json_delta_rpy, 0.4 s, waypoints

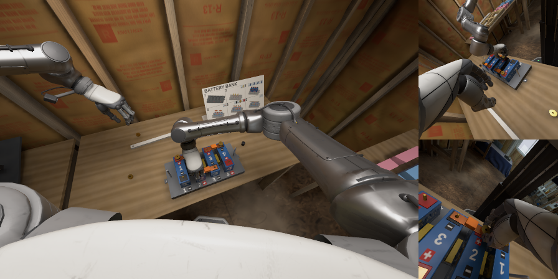R 381 87 126, 0 0 -100, -92 -39 0, 11, tips 16 37 133, 25 69 136, 4 59 132, -11 43 67. L 485 402 332, 0 -1 -100, -3 100 -1, 28, tips 15 -29 134, 26 -73 136, 7 -72 135, -11 -43 71. Base. Head 5 55. Camera 129 13 762, 57 5 -82, 9 -100 0

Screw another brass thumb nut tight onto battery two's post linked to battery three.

{"right": {"position": {"x": -0.2, "y": -2.3, "z": 0.4}, "rotation": {"roll": 0.3, "pitch": 0.0, "yaw": -48.7}, "grip": 0.00, "thumb": {"thumb_x": 1.8, "thumb_y": 30.7, "thumb_z": -13.2}, "index": {"index_x": -2.8, "index_y": -21.5, "index_z": -7.1}, "middle": {"middle_x": 2.1, "middle_y": -3.1, "middle_z": -0.5}, "ring": {"ring_x": 0.0, "ring_y": 1.1, "ring_z": -4.8}}, "left": {"position": {"x": -0.5, "y": -1.1, "z": 0.6}, "rotation": {"roll": 0.1, "pitch": 0.0, "yaw": 0.0}, "thumb": {"thumb_x": -0.1, "thumb_y": -0.2, "thumb_z": 0.0}, "index": {"index_x": 0.0, "index_y": 0.1, "index_z": 0.0}, "middle": {"middle_x": 0.3, "middle_y": -0.6, "middle_z": 0.1}, "ring": {"ring_x": 0.0, "ring_y": -0.2, "ring_z": -0.3}}, "base": {"forward": 0.0, "left": -0.1, "turn_left": 0.0}, "head": {"pan": 0.1, "tilt": 0.0}}
